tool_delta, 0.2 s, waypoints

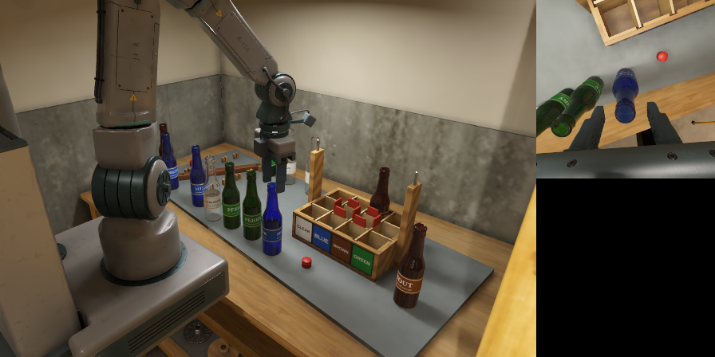R 15 414 819, -1 100 0, 49 0 -87, 52. Base. Camera 1477, 0 44 90, 100 0 0

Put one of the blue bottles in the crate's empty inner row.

R500500520500500499500 B500500500
